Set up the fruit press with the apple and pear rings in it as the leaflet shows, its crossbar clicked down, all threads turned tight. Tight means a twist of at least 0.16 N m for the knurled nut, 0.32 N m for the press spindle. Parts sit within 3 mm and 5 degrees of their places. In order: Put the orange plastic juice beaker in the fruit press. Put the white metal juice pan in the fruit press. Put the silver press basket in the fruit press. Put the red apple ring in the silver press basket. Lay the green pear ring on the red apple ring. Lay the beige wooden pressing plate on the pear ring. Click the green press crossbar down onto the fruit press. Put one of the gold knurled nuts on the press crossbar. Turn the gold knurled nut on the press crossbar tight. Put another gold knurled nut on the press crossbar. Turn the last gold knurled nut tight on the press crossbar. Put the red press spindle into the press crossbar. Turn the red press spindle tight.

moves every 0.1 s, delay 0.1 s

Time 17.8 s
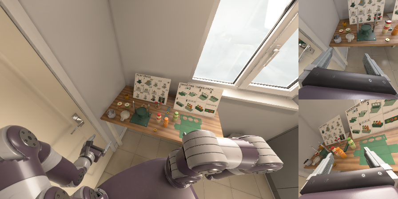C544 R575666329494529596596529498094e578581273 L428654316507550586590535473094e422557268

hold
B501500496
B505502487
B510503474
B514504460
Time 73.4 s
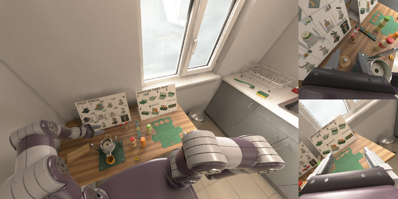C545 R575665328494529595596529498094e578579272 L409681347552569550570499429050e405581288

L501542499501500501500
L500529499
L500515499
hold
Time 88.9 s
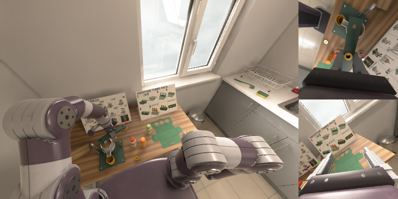C544 R575665328493529595596529498094e577580272 L438657324501600500444500583030e442546280

L475509470500518501500
L484513482500511501500
L492514492499505501500
L498509498
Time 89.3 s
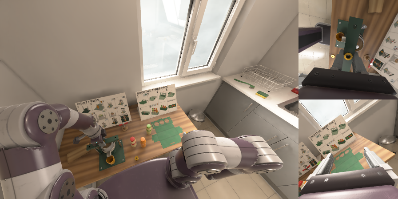C544 R575665329493529596596529498094e577580273 L428661312501600500467500594030e437545277

L500502499
hold
hold
L495498510501500500500
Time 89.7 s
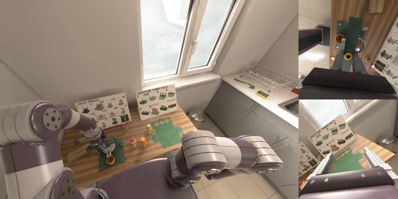C545 R575665328494529595596529498094e577580272 L427664312500600499468501595030e436547278

L491499520501501500500
L490501521
L493502516
L496502508501500500500
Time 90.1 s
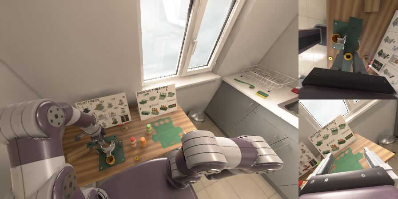C544 R575665328494529595596529498094e577580272 L424664318500600499469501595030e434549282

L499501502
hold
hold
hold
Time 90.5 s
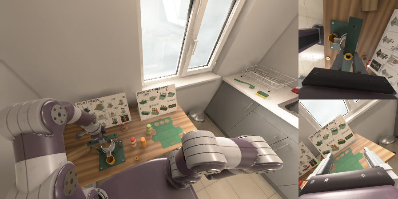C544 R575665328494529595596529498094e577580272 L424666320500600500469500595030e434550284

hold
L499500499
L499502499
L500503499
L500503499
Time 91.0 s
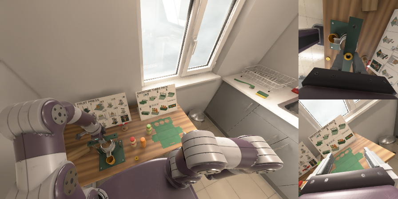C544 R575665328494529595596529498094e577580272 L423667320500600500469500595030e434550284

hold
hold
hold
hold
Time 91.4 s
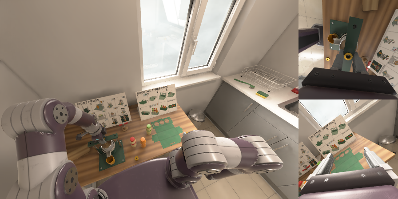C545 R575665328494529595596529498094e577580272 L423668320500600500469500595030e433551285

L500499499
L500500499
L500502499
L500503499
L500503499
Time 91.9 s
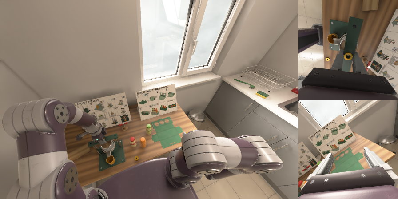C545 R575665328494529595596529498094e577580272 L423669320500600500469500595030e433552286

L500503499
L500504499
L500504499
L500503499
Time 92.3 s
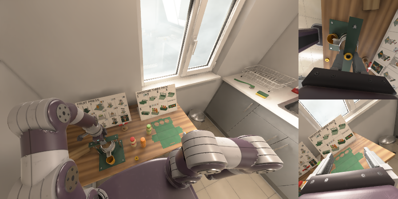C545 R575665328494529595596529498094e577580272 L424671320500600500469500595030e433553287

L499503499
L499504499
L500504499
L500506499
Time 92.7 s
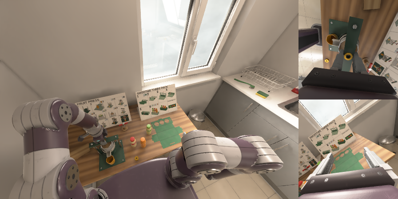C544 R575665328494529595596529498094e577580272 L423673320500600499469501595030e432555289

L500508499
L500510498
L500512498
hold
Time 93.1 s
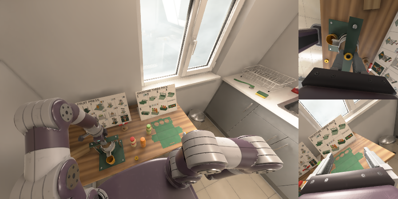C544 R574666329493529596596529498094e577580273 L423674321500600500469500595030e432555290

L499499500
hold
hold
hold
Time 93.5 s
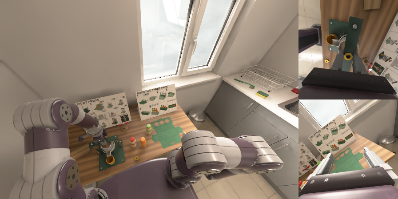C545 R575665328494529595596529498094e577580272 L424673320500600500469500595030e432555289

hold
hold
L500497499
L500495499
hold
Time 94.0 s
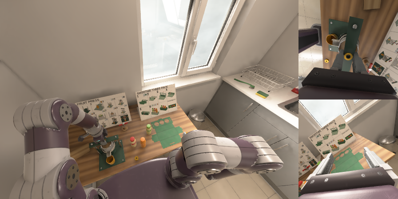C544 R575665328494529595596529498094e577580272 L423673320500600500469500595030e432555289

hold
hold
L500497498
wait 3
L500498499
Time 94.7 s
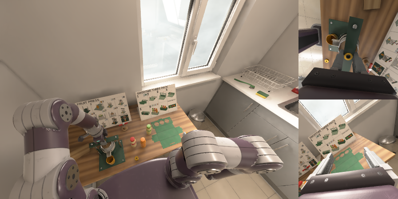C545 R575665328494529595596529498094e577580272 L424673320500600500469500595030e433555288

hold
hold
hold
L500499499500500500516
hold
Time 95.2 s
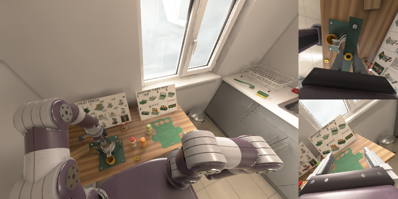C545 R575665328494529595596529498094e577580272 L424673320500600500469500595030e432555289

hold
hold
L499496499
L500480499500499500500
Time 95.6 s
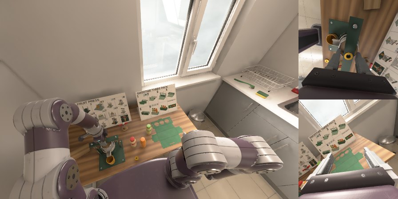C544 R574665328494529596596529498094e577580272 L424673320500600500469500595046e432555289

L503466498501497500500
L509467496501492500500
L518478493500484499500
L530488490499474499500
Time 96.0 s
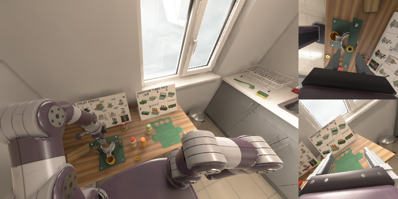C544 R575665329494529596596529498094e577580273 L426662319500600501461499592046e435548282

L539495488499467499500
L544499486500463499500
L545505485500463499500
L543517485500465499500
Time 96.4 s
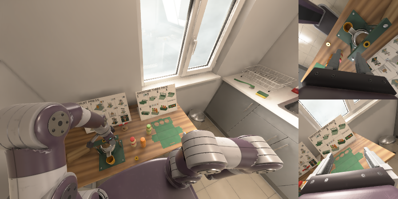C544 R574665328494529595596529498094e577580272 L442660314499600501424499564046e443545276

L539531486499468499500
L535544489499471498500
L532552490500474498500
L531556490501476499500
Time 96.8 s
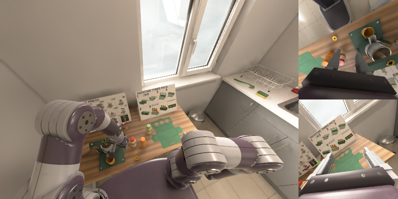C544 R574665329494529595596529497094e577580273 L458675309499600500403499525046e453550283

L531557489501477499500
L531557488500477498500
L528555488501478499500
L521544491501483499500
